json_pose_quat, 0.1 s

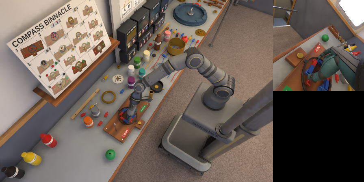R 427 362 50, -2 0 -100, -2 100 0, 39, tips 12 4 104, 13 75 105, 5 36 62. Base. Camera 165 735 1069, 28 -45 -85, -83 -55 1
{"arm": {"position": [0.427, 0.362, 0.050], "rotation": [0.008, 0.009, -1.000, -0.002], "gripper": 0.039, "thumb": [0.012, 0.004, 0.104], "index": [0.013, 0.075, 0.105], "middle": [0.005, 0.036, 0.062]}, "base": [0.000, 0.000, 0.000]}

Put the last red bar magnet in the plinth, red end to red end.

{"arm": {"position": [0.428, 0.362, 0.051], "index": [0.013, 0.076, 0.105], "middle": [0.005, 0.036, 0.064]}}
